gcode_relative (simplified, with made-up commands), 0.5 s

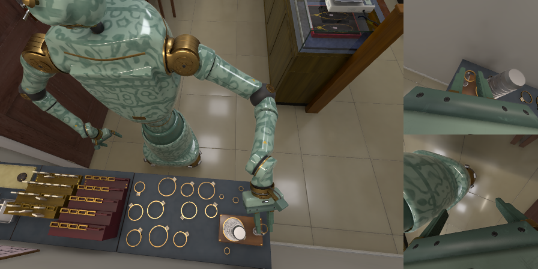R 127 -320 546, -10 23 -97, 48 -84 -25, 110. L 568 510 1004, 80 14 -59, 17 -98 0, 26. Base. Camera 538 338 1650, -40 -6 -92, -6 100 -4

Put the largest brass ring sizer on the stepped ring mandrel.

T2 G91 G1 X5.2 Y6.5 Z-1.6 A0.1 B-0.1 C-1.3 S20.7
